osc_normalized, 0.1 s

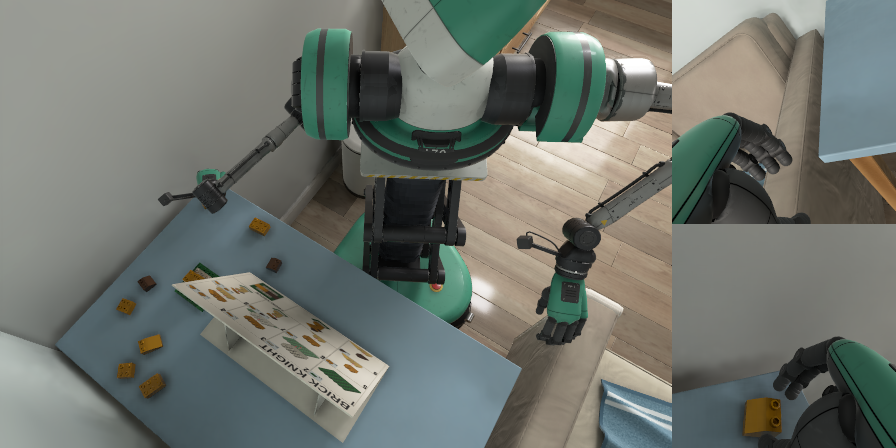R 29 -564 750, -4 -20 -98, -96 -26 9, 40, tips 15 19 124, 23 74 125, 7 74 125, -10 40 66, -21 39 59. L 352 269 814, 16 -3 -99, -98 9 -17, 46, tips 15 -17 124, 21 -77 125, 4 -78 125, -12 -78 122, -27 -80 109. Base. Camera 630 -123 1782, -46 -7 -89, -7 100 -4

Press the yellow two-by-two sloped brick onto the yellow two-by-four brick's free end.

[0.002, -0.003, -0.015, 0.000, 0.000, 0.000, 0.60, 0.000, 0.009, 0.000, 0.000, -0.013, 0.000, 0.000, -0.016, 0.000, 0.000, 0.000, 0.000, 0.000, 0.000, 0.000, 0.000, 0.000, 0.000, 0.000, 0.000, 0.000, 0.05, 0.000, 0.000, 0.000, 0.000, 0.000, 0.000, 0.000, 0.000, 0.000, 0.000, 0.000, 0.000, 0.000, 0.000, 0.000, 0.000, 0.000, 0.000]
